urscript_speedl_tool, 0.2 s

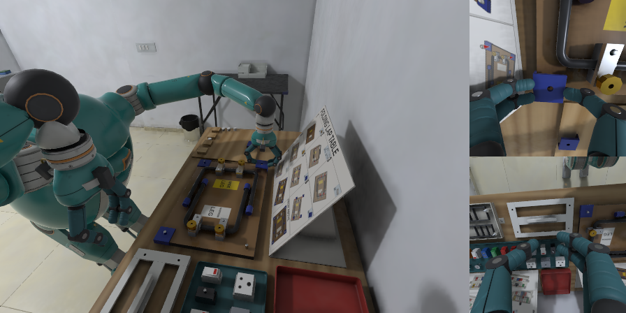R -236 325 277, 1 100 0, 21 0 98, 28, tips 0 -23 146, 12 22 146, -12 22 147. L 89 522 731, -1 100 1, -98 -1 21, 40, tips 0 31 130, 12 -26 131, -12 -26 131. Base. Camera 563, -2 55 83, 100 4 0

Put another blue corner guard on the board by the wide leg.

speedl(in_tool([0.000, 0.000, 0.000, 0.00, 0.00, 0.00]), a=5) # right
rq_move(198) # right
set_thumb([0.000, 0.000, 0.000]) # right
set_index([0.000, 0.000, 0.000]) # right
set_middle([0.000, 0.000, 0.000]) # right
speedl(in_tool([-0.002, -0.002, 0.009, 0.00, 0.00, 0.00]), a=5) # left
rq_move(204) # left
set_thumb([0.000, 0.000, 0.000]) # left
set_index([0.000, 0.000, 0.000]) # left
set_middle([0.000, 0.000, 0.000]) # left
set_base([0.000, 0.000, 0.00])
